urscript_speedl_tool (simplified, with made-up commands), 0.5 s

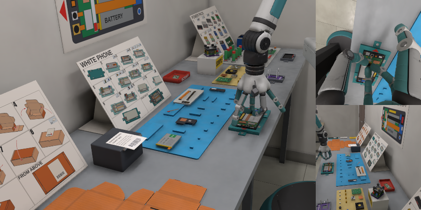R 294 511 1073, 0 100 0, -39 0 92, 10, tips 0 -13 133, 94 -31 142, 7 10 133, -8 10 133, -102 -33 138. Base. Camera 576, -2 39 92, 100 6 0

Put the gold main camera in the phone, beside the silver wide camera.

speedl(in_tool([-0.002, -0.005, 0.002, 0.00, 0.00, 0.00]), a=5)
rq_move(255)
set_thumb([0.000, 0.000, 0.000])
set_index([0.000, 0.000, 0.000])
set_middle([0.000, 0.000, 0.000])
set_ring([0.000, 0.000, 0.000])
set_little([0.000, 0.000, 0.000])
set_base([0.000, 0.000, 0.000])
